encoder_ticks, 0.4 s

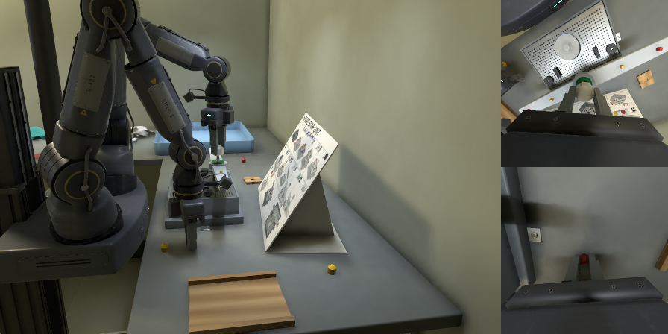R joints -31 24 -31 136 -19 25 9, 303 -199 14, 0 0 -100, 18 -98 0, 17. L joints -74 36 -57 100 12 67 164, 390 38 181, 0 0 -100, 52 85 0, 33. Torso joints 496. Base. Camera 309 -995 451, 16 94 -30, 99 -17 1
1699,2319,1693,3598,1828,2330,2150,17,1201,2458,1400,3188,2181,2805,3917,33,496,0,0,2048

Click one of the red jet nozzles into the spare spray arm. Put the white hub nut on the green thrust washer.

1699,2318,1693,3598,1828,2332,2150,0,1170,2498,1334,3197,2243,2803,3905,27,495,0,0,2048
